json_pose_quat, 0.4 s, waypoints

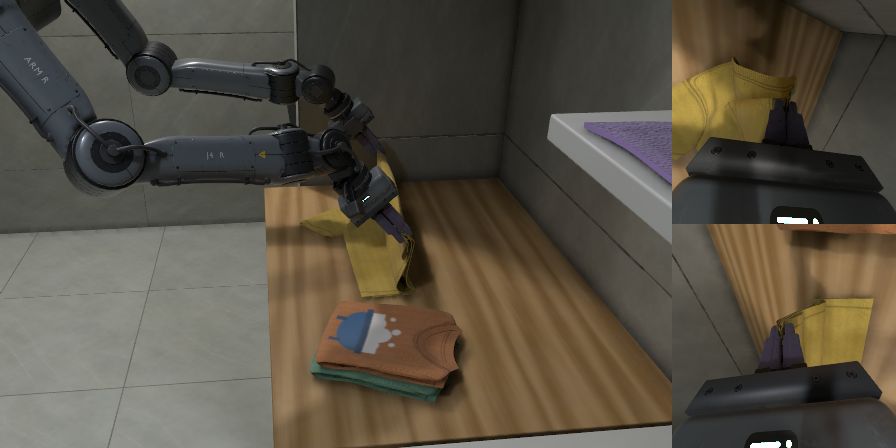R 686 -162 932, 65 1 -76, -76 0 -65, 7. L 707 225 943, 65 0 -76, 76 0 65, 6. Base. Camera 449 -1208 1484, 10 89 -45, 99 -11 0
{"right": {"position": [0.686, -0.162, 0.932], "rotation": [0.248, -0.664, 0.661, -0.246], "gripper": 0.007}, "left": {"position": [0.707, 0.225, 0.943], "rotation": [0.245, 0.664, 0.663, 0.245], "gripper": 0.006}, "base": [0.000, 0.000, 0.000]}

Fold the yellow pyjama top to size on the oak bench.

{"right": {"position": [0.713, -0.163, 0.946], "rotation": [0.235, -0.668, 0.667, -0.232], "gripper": 0.008}, "left": {"position": [0.744, 0.225, 0.952], "rotation": [0.233, 0.665, 0.669, 0.236], "gripper": 0.005}}
